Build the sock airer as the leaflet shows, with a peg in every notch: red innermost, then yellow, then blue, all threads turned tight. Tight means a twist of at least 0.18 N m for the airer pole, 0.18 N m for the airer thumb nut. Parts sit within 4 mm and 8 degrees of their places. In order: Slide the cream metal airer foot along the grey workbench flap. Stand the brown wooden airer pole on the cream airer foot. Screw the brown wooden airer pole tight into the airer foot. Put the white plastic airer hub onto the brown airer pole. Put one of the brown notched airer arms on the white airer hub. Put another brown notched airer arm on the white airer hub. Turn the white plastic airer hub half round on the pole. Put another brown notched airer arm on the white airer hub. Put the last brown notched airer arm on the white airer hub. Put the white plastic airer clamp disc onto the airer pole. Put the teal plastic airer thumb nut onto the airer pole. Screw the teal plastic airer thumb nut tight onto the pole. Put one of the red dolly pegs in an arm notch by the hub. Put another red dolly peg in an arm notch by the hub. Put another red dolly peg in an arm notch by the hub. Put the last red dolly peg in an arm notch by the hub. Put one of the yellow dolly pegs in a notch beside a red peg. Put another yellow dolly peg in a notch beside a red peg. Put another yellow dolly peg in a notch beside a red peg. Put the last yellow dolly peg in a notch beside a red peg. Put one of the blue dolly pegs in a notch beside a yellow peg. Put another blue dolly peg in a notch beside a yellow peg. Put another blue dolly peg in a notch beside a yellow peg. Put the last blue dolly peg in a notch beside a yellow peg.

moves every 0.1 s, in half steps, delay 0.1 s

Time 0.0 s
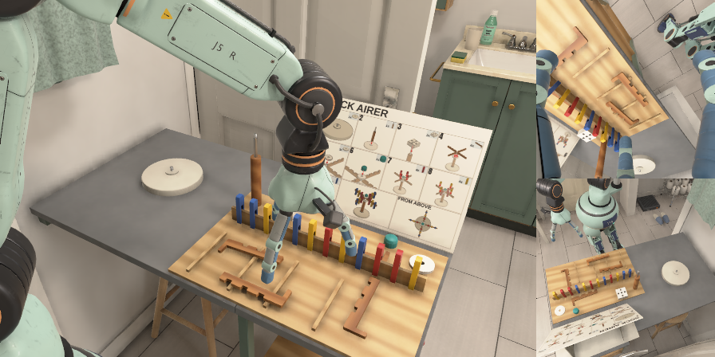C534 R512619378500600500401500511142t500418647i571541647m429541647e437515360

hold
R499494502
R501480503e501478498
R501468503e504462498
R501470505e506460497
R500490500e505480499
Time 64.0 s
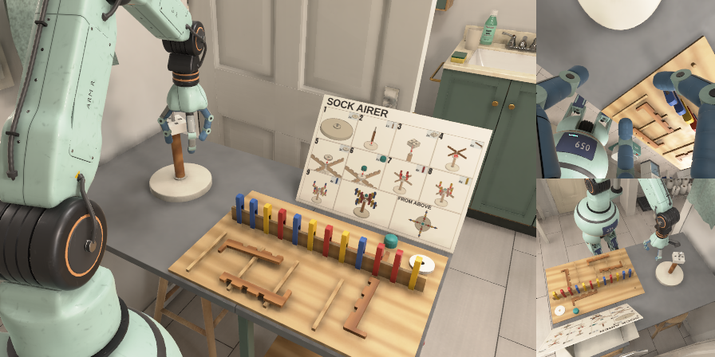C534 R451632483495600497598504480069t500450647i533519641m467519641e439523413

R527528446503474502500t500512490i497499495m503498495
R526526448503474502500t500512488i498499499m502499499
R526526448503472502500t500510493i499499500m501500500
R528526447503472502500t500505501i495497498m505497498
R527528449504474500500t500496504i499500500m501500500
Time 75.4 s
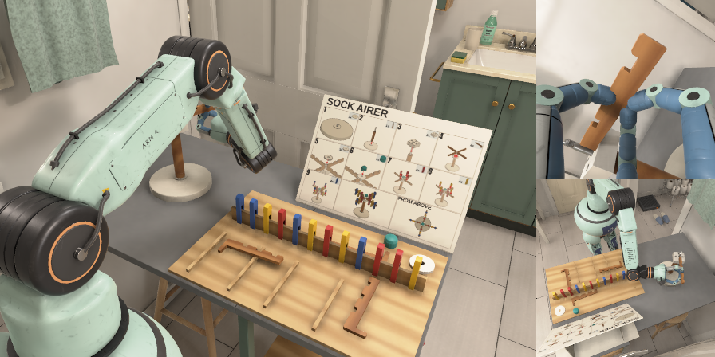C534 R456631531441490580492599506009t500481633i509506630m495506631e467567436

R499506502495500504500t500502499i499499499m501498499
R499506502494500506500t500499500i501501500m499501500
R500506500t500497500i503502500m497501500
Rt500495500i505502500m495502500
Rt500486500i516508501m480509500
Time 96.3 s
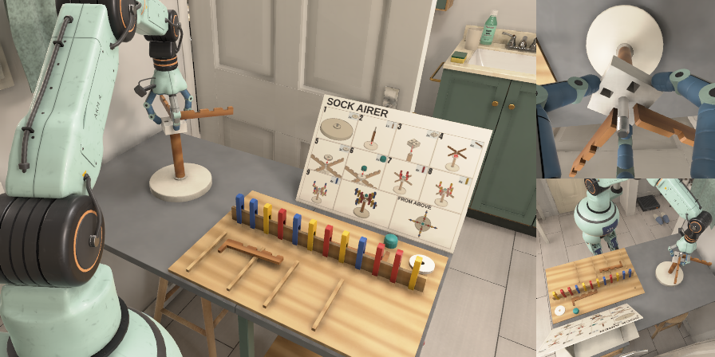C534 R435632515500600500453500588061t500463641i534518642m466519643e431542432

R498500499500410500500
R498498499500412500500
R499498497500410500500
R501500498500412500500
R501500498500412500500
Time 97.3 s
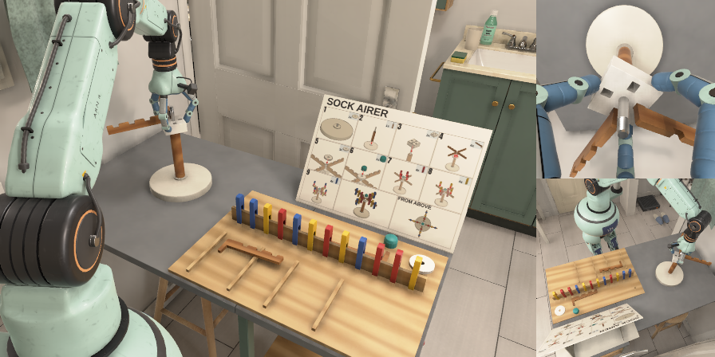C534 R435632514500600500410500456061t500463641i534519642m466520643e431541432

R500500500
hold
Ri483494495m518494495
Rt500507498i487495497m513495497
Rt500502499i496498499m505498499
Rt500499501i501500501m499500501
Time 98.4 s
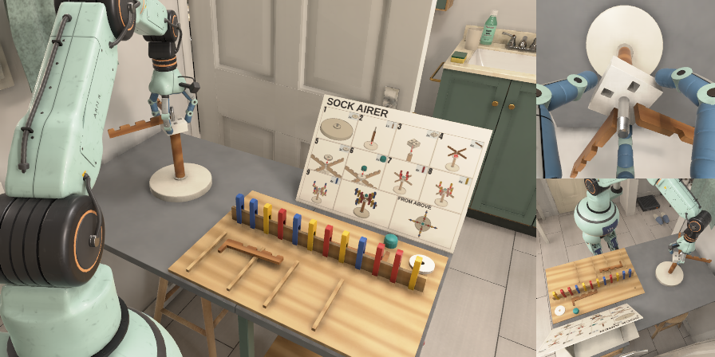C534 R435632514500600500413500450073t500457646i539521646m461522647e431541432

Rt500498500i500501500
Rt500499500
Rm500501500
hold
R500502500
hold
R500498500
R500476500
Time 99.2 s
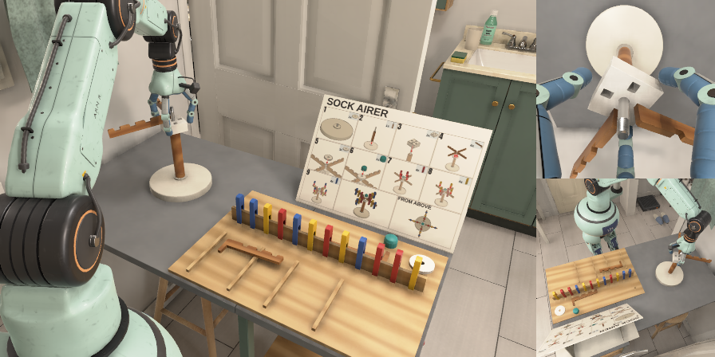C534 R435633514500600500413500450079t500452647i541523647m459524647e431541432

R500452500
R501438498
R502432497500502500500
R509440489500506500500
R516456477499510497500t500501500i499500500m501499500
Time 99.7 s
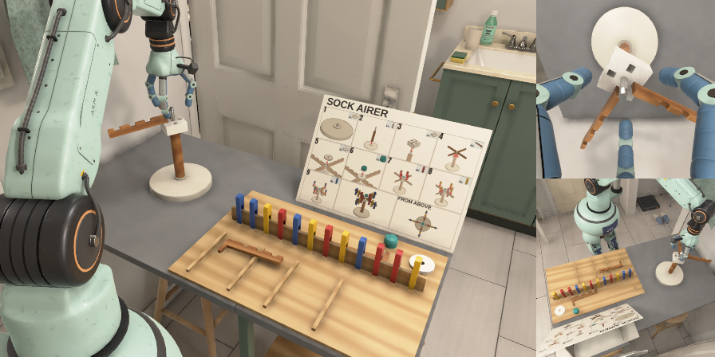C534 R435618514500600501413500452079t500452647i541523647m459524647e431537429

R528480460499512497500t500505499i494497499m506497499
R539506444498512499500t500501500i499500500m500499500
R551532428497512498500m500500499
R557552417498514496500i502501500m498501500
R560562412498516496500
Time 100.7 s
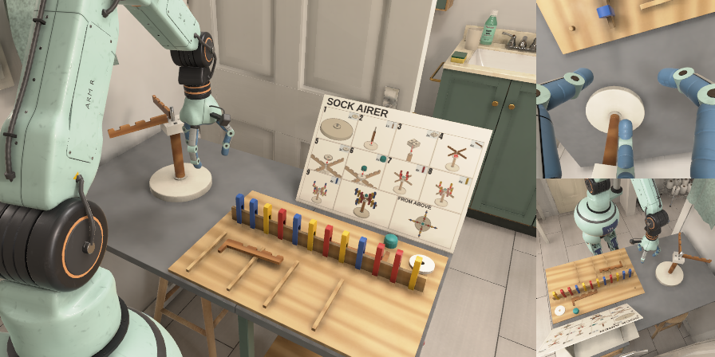C534 R463637475503600498403503475076t500454647i540523647m460523646e440521410

R563566407498516499500
R565566408498514499500
R563564412497514498500
R561566411497514498500
R560564412498514499500
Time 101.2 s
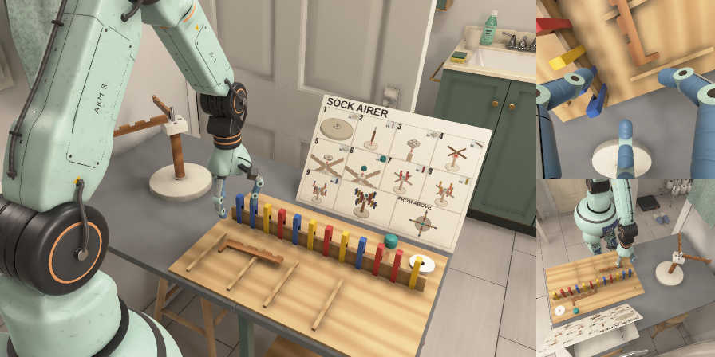C534 R480655450503600495401503489076t500454647i540523647m460523646e451522408

R554556423499512497500
R540540442499508497500
R527526462498506499500
R513512482
hold
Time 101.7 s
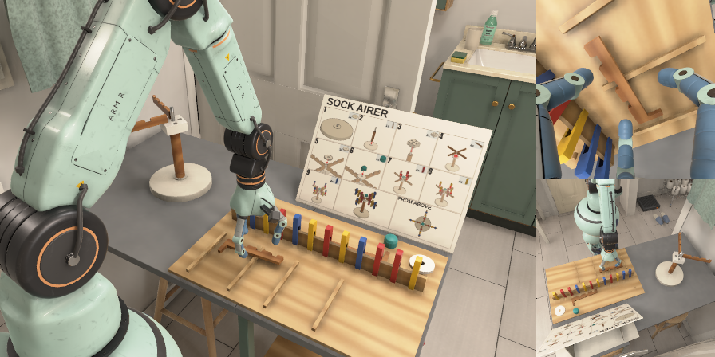C534 R492667434503600495400503498076t500454647i540523647m460523646e462526407

hold
hold
R500506500501500498500
R498514499
R497524498502502497500
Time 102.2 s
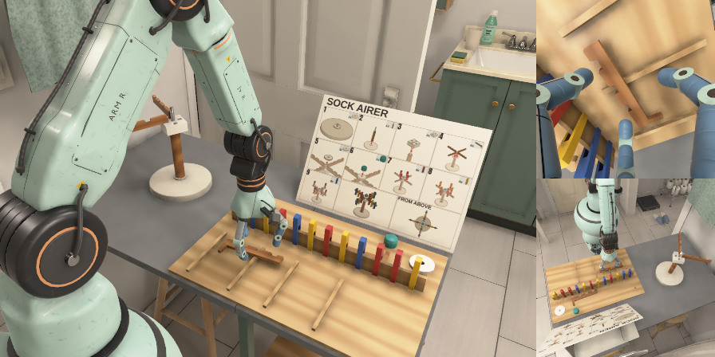C534 R492668433504600495400504498076t500454647i540523647m460523646e463527407

R497532498501504494500
R498526499
R500514500
R497508501
R495504501
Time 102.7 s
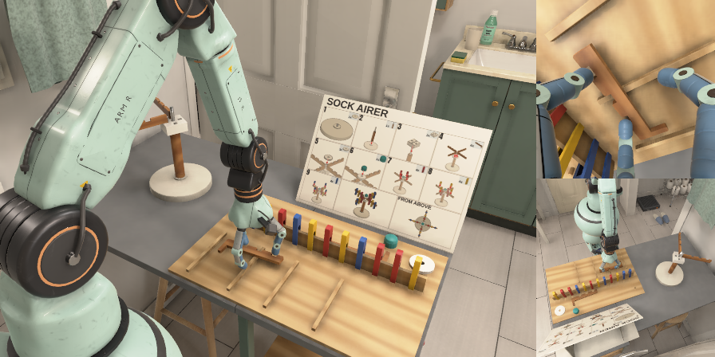C534 R491673433507600495400507499076t500454647i540523647m460523646e464530411

R489502503
R486500504
R488500505
R492498502
R496488502
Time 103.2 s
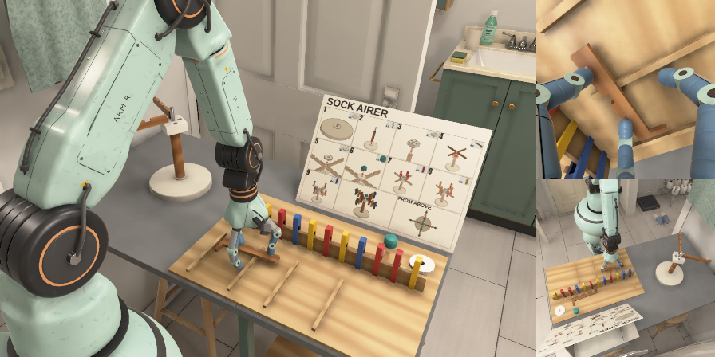C534 R489674434507600495400507499076t500454647i540523647m460523646e463531412

R499478502
R502480501
R502486501
hold
R500498500
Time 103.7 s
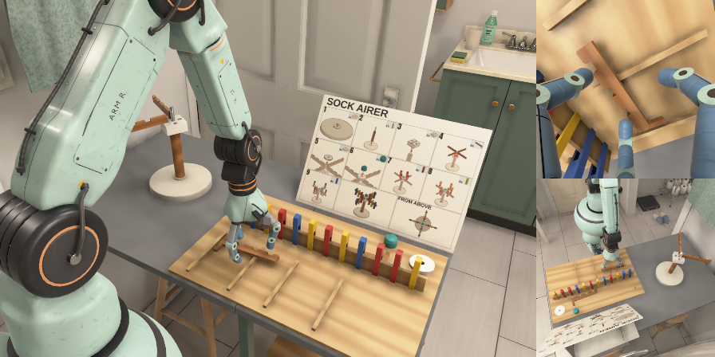C534 R489670434507600495400507499076t500454647i540523647m460523646e461528410

hold
hold
R500496500
R499494502
R499492502
R500490504t500505497i495497496m505497496
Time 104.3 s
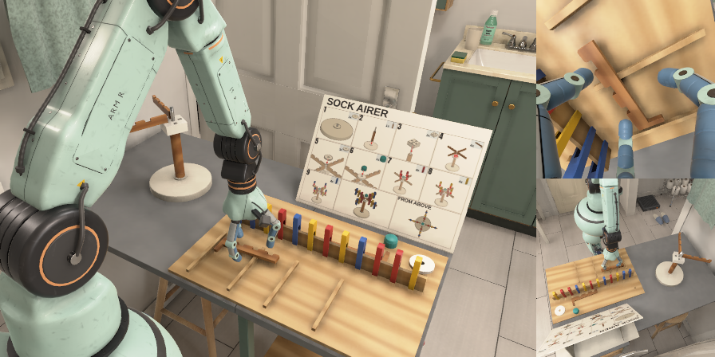C534 R488669434507600495400507499076t500454647i540523647m460523646e461527409

R499492506t500510492i490494488m510494489
R498496508t500512488i489493487m512493487
R497502510t500512489i491495490m510495490
R497504512t500507497i499500500m501499500
R496506514t500502502i496498501m503498501
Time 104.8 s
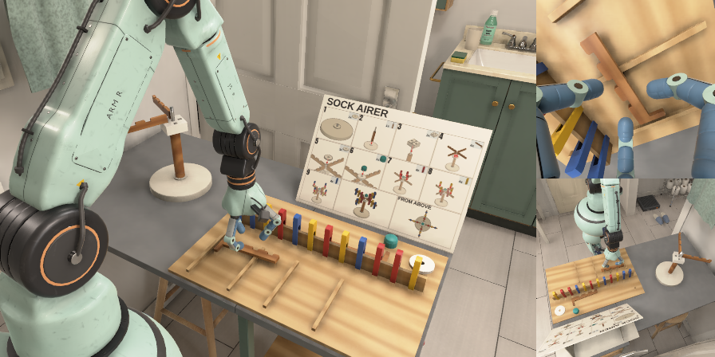C534 R488668436507600495400507499046t500468634i527516633m473516633e460527409

R495506516t500497502i498499499m502499499
R496506514t500498497i498499497m502499497
R496506511t500502496
R498504508t500501498i497498498m503498498
R499502506t500503499i493496497m507496497
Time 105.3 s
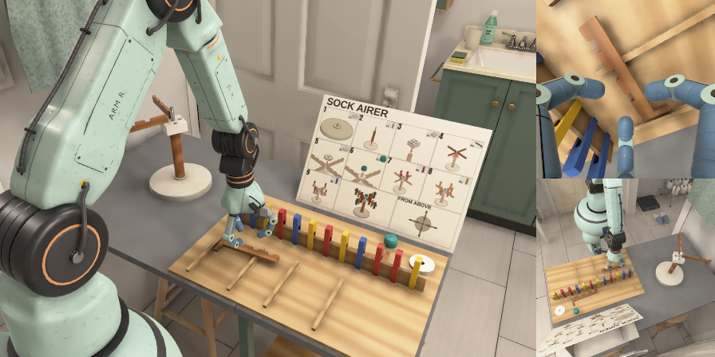C534 R487669440507600495400507499043t500469634i525515633m475515633e459528412

R498502503502498501500t500499499i499499499m502499499
Rt500503497i497498498m503498498
Rt500501500i504502502m496502502
hold
Rt500500501
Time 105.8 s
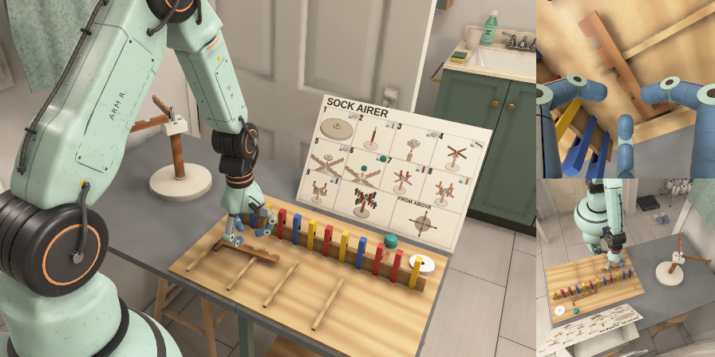C534 R486669441506600496400506498037t500471632i522513631m478513632e459529412

R503504499
R503512499m499501500
R501522498
R501528498
R501532498
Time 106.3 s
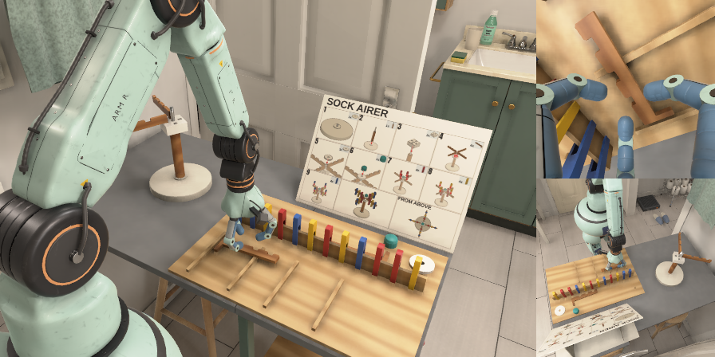C534 R487673440506600496400506498041t500471633i525514633m475514633e461531413

R503532499t500506500i496497500m504497500
R501526498
R501516498i495498500m504497500
Rt500503500i495498500m505498500
Rt500502500i495498500m505498500
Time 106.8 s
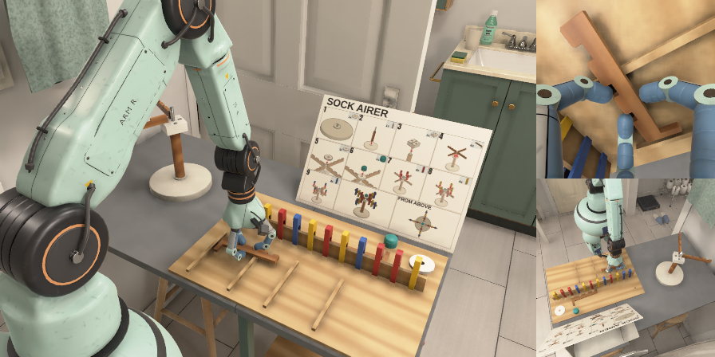C534 R487679440506600496400506498031t500477633i521512633m479512633e464536417

Rt500503500i496497500m505498500
Rt500503500i498499500m505497500
Rt500501500i500500499m500500499
Rt500501498i496498497m504498497
Rt500503497i493496495m506497495
hold
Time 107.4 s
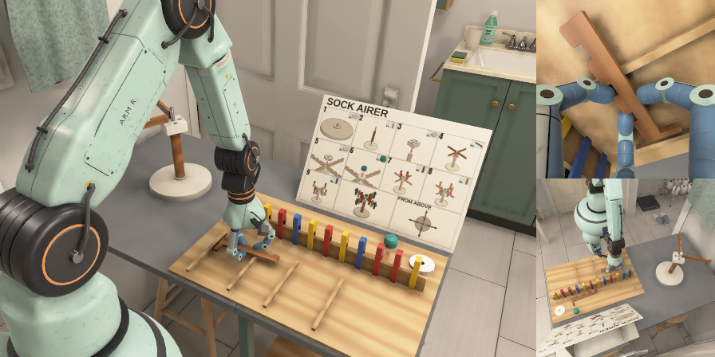C534 R487679440506600496400506498025t500479633i518510633m482510633e464536417

Ri493497497m506497497
hold
hold
R500484500500506500500
R500464500500518500500
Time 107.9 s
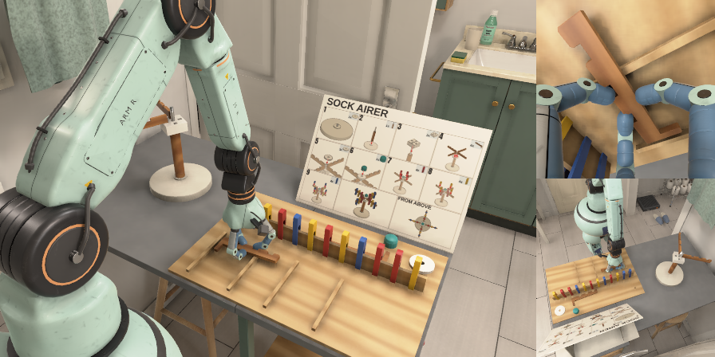C534 R487679440506600496400506498024t500479632i517510632m483509632e464536417

R502442501500544504500
R501430503499570509500
R498426508498588511500
R496432511498594511500i493496496m507497497
R495438520499596513500t500504498i492495495m508497496
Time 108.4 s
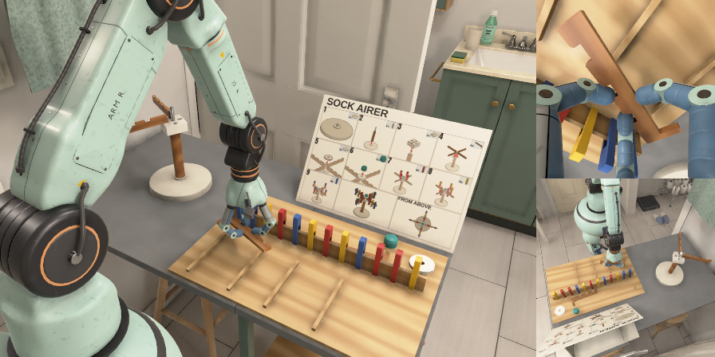C534 R487664440499600494411502546024t500479632i517510632m483509632e460527409

R491446527497594517500
R487456534496592519500
R485462542495594520500i491496495
R483470546494590522500
R480474551492590526500
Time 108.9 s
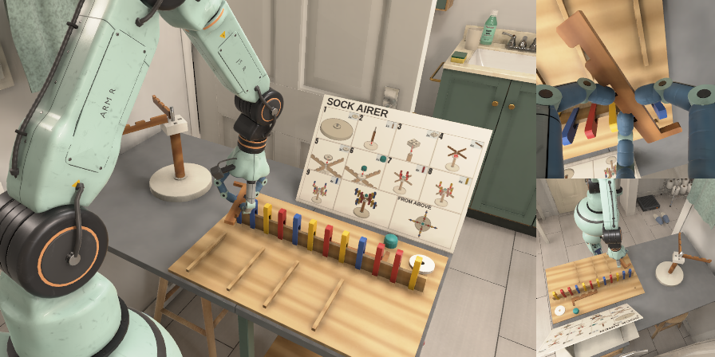C534 R483650449481598500481496598023t500479632i517509632m484509632e459523404

R479474552491590527500
R479476552488588528500
R479476552486588531500
R479476552484586535500
R479476552482584538500
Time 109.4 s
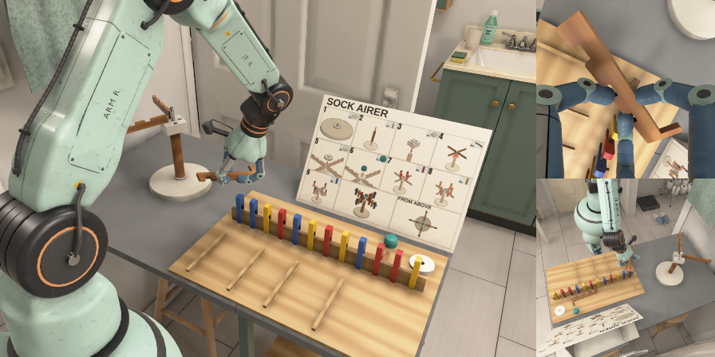C534 R477643463463592514560512579023t500479632i517509632m484509632e461525406

R479478552482582538500
R480478551481580540500
R477476551481578545500
R477478551479576548500
R477478551477574551500
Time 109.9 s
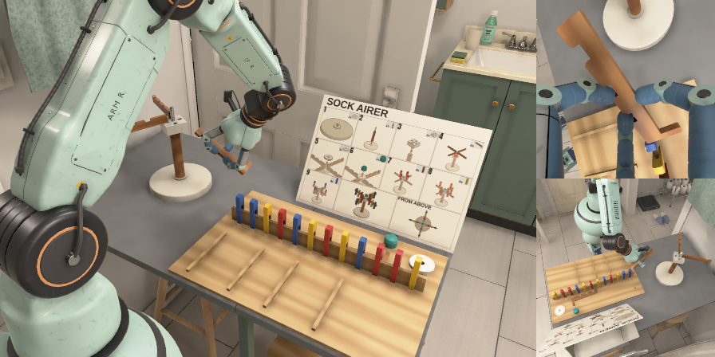C534 R471635478449579533586550512023t500479632i517509632m484509632e462527408

R477478551476572553500
R477478551478570554500
R477478551478568559500
R478478550477564560500
R477478551477560563500
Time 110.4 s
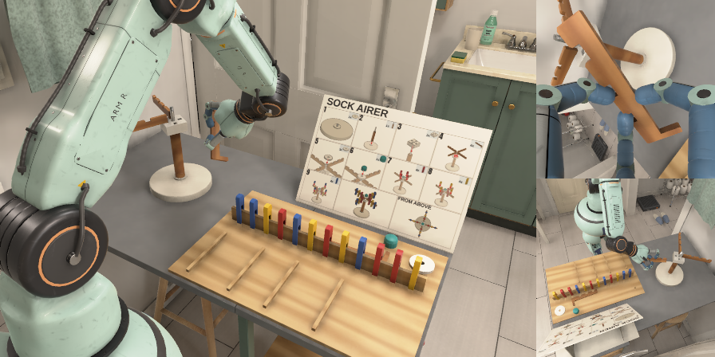C534 R464628493443561554538579451023t500479632i517509632m484509632e462529410

R475478550478558566500
R475478550479556569500
R475478550481552570500
R475480550482548571500
R478482545485542565500
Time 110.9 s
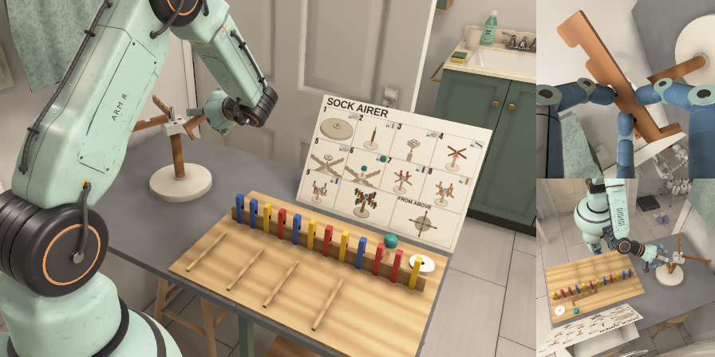C534 R458621507446540574458563435023t500479632i517509632m484509632e460531414

R484486535490532550500
R490490522494518531500
R494494510497508517500
hold
hold
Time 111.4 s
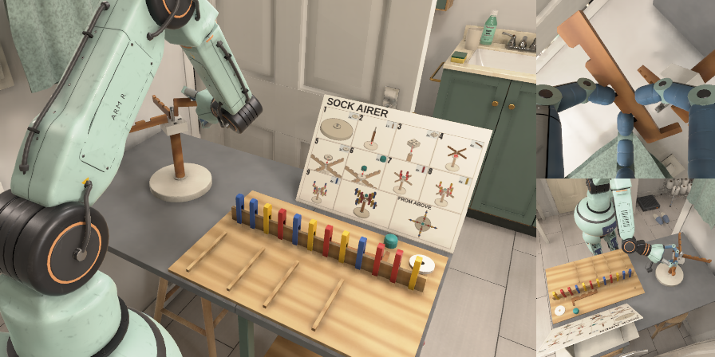C534 R454618516452527584423533445023t500479632i517509632m484509632e457532417

hold
R500502500
R500504504
R499504509
R499506509
R499506509
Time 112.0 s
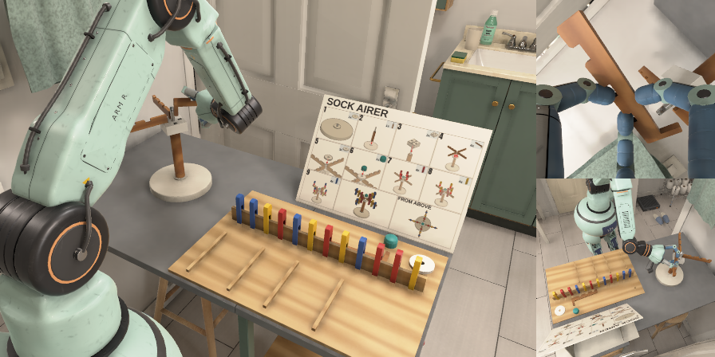C534 R454618517452526584423533445023t500479632i517509632m484509632e457533418

R499506509498502499500
R499506509
R499504509
R498504511
R498506511
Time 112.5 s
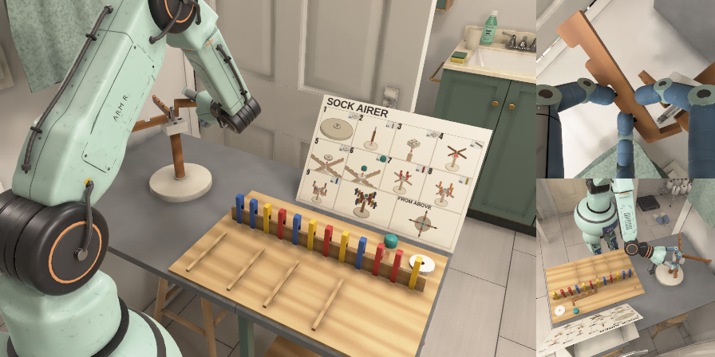C534 R453620519453527584423533446023t500479632i517509632m484509632e457534419

R499506509
R499506509
R499506509
R498506511
R498506511
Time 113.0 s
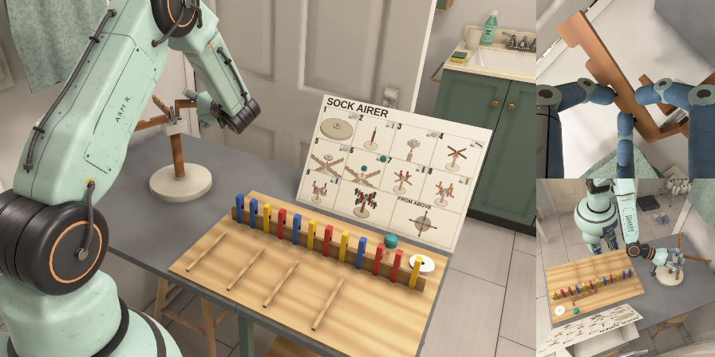C534 R453622522453527584423533446023t500479632i517509632m484509632e457536421

R499506509
R499506509498500499500
R499506509
R499506509
R501506510
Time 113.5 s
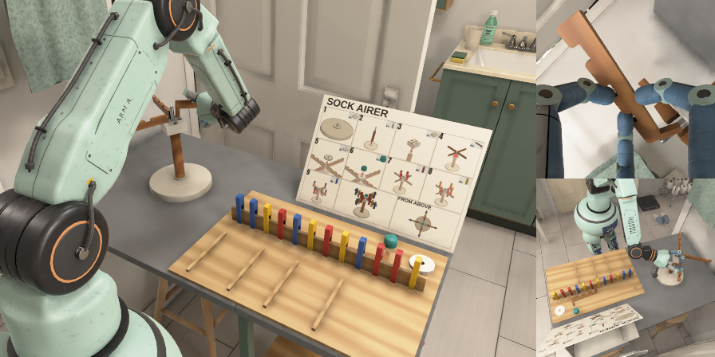C534 R453623525453528583423533445023t500479632i517509632m484509632e457538423

R501504510
R499504509
R499506506
R501508505
R501508505
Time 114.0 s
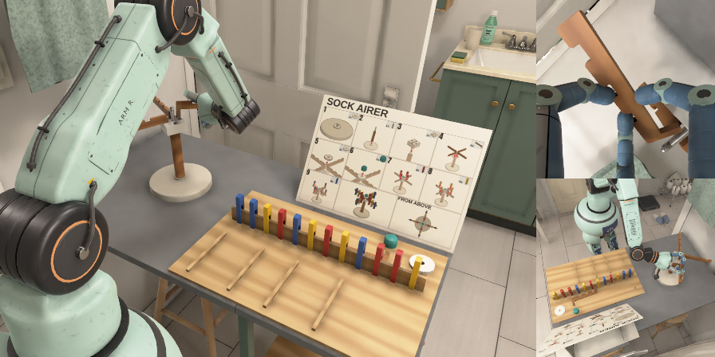C534 R453625527453528584423533445023t500479632i517509632m484509632e457540425

R502506508501500498500
R502504508504500498500
R502500501513498498500
R500498496523498500500
R500498493529498498500
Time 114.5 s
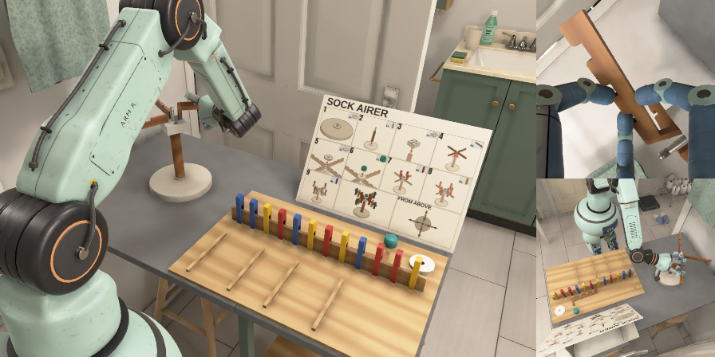C534 R453626528452523585424537447023t500479632i517510632m483509632e458543426

R501496491529498498500
R499498490526498499500
R498502492523498500500
R499508495513500501500
R499510497506500501500
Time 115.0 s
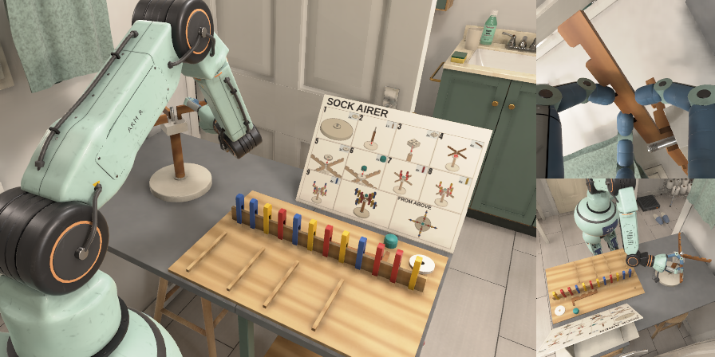C534 R453625526451504587425549456023t500479632i517510632m483509632e461549429

R498512499
R500510500501500503500
R500508500
R500506500
R500504500
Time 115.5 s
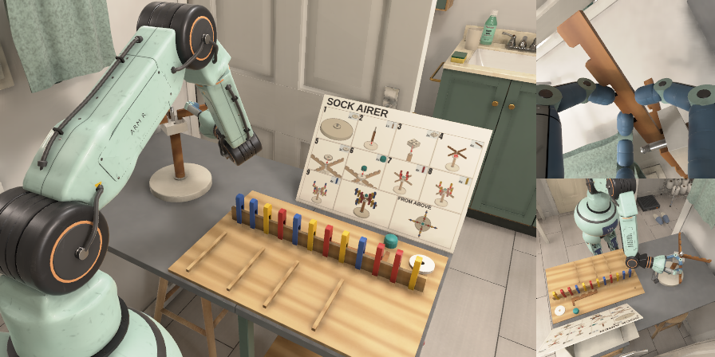C534 R453628526451502587424549456023t500479632i517509632m483509632e462552431

hold
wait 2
R500502500499500502500
R500504500498500503500t500503498i493496496m506498497
R500504500498500503500t500501499i497499498m502499499
R500504500500500504500t500499500i501501500m499500500
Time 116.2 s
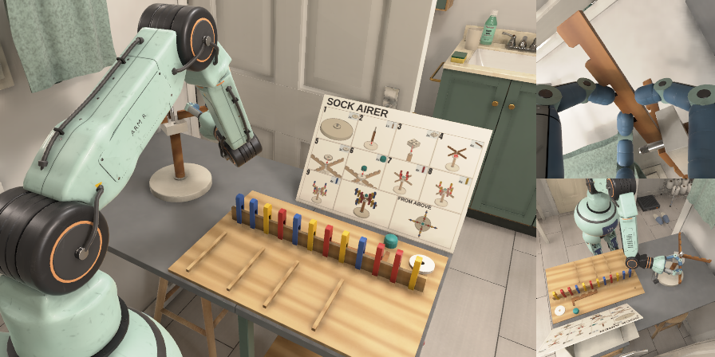C534 R453629526451502587424547456023t500479632i517509632m483509632e462553431

R500504500t500497500i503502500m497502500
R500502500499500502500t500495500i504503500m496503500
Rt500492500i508505500m492506500
R501500498t500495500i506504500m494504500
R505502491
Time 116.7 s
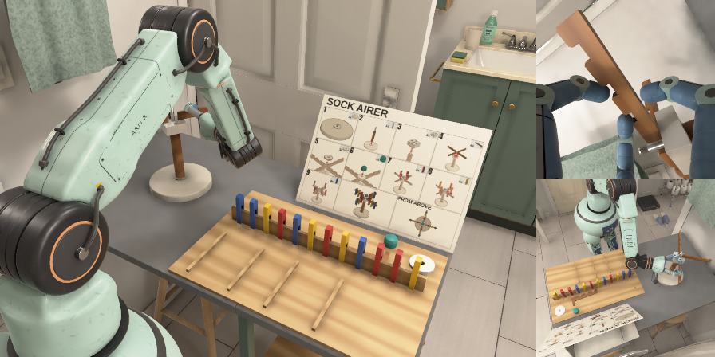C534 R453629526451501587423545456038t500472632i523513632m477513632e462554432

R509500484t500497502i500501500m499501500
R514494476t500499501i496498498m504498498
R522492466499498497500t500502500i493496497m507496497
R549502455494486487500t500505498i492495496m508496496
R578516446489472475500t500501500i503502502m497502502
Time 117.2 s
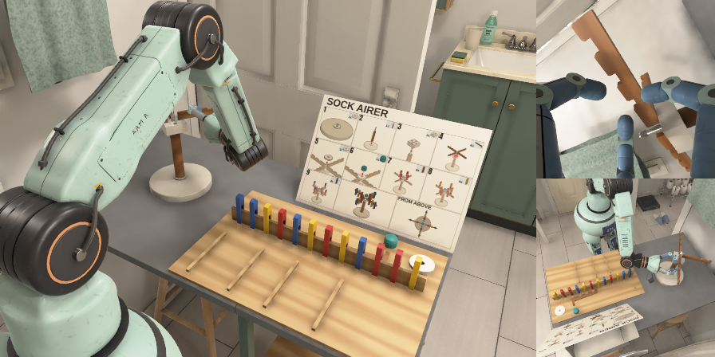C534 R457628519449503586425547454035t500471633i521512630m480512630e465551429

R600528435486466469500t500498501i507504504m493504504
R610536430483464462500t500496501i508505504m491505504
R611540428481464457500t500494506i512507511m488507511
R607540430479466456500t500495506i504502501m496502501
R606540429479468456500t500492509i511506511m490506511
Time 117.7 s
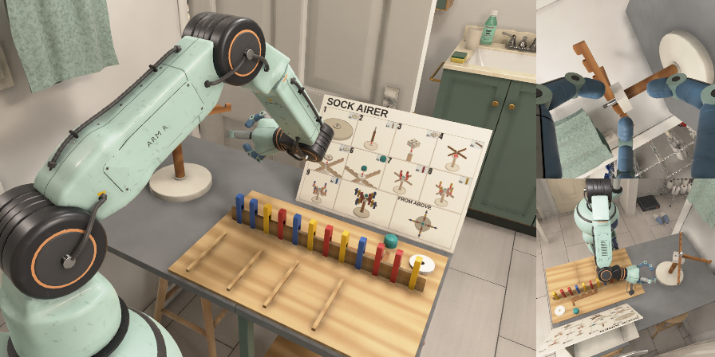C534 R485638501432534565461558428053t500467636i530518638m470518638e482554419

R605538431479470453500t500493505i504502504m496503504
R605538431478470450500t500485507i514508508m486508508
R606540429479472449500t500497501i501501502m498501502
R604540428478474446500t500488502i510506502m490506502
R600540431478474446500t500501501i499499501m501499501
